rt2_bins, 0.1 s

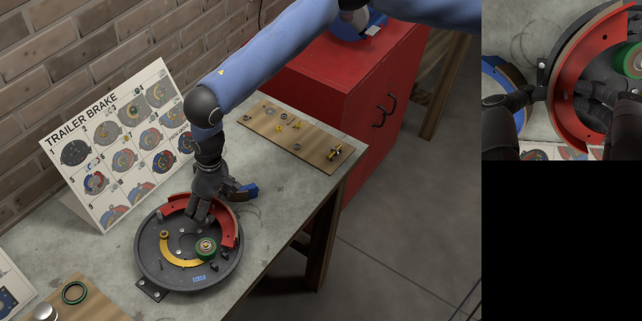R 838 -91 55, 0 2 -100, 31 95 2, 34, tips 0 -29 159, 15 27 160, -15 28 160. Base. Camera 519 645 1140, 21 -63 -74, -95 -30 -1

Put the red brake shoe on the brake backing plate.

0 128 128 127 128 128 128 224 128 128 128 128 128 128 128 128 128 128 128 128
